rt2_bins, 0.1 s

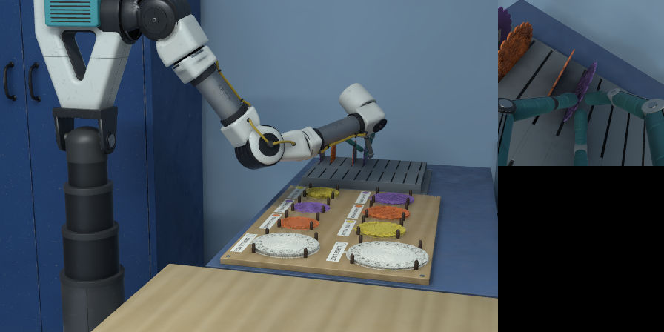R 617 -616 864, 79 0 -61, 0 -100 0, 11, tips 0 -11 200, 11 6 200, -11 6 200. Base. Camera -1578 -878 1300, 94 27 -22, 28 -96 0

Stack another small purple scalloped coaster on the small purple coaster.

0 129 128 128 128 128 128 251 128 130 128 126 128 128 130 128 128 128 128 128
